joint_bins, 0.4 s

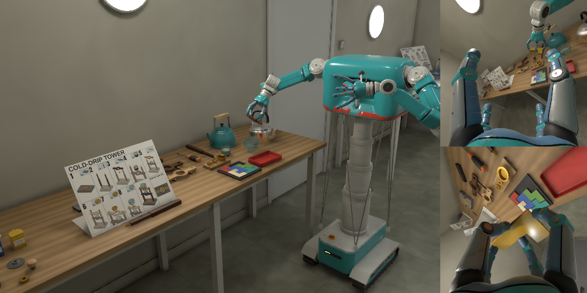R joints 32 59 -22 118 -139 89 137, 516 -371 267, 60 -12 -79, 10 99 -8, 23, tips 0 -16 123, 47 0 123, 0 20 123, -50 0 123. L joints 40 46 -24 132 -115 43 -80, 426 61 445, 43 -89 -14, -90 -43 -1, 126, tips 0 73 123, 73 0 123, 0 -73 123, -73 0 123. Torso joints 503. Base. Camera 2005 944 864, -64 -68 -36, -72 70 -4

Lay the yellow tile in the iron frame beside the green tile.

127 129 129 131 128 129 129 15 128 128 128 128 128 127 128 128 129 128 128 128 128 128 129 131 126 129 130 255 128 128 128 128 128 128 128 128 128 128 128 128 128 198 128 127
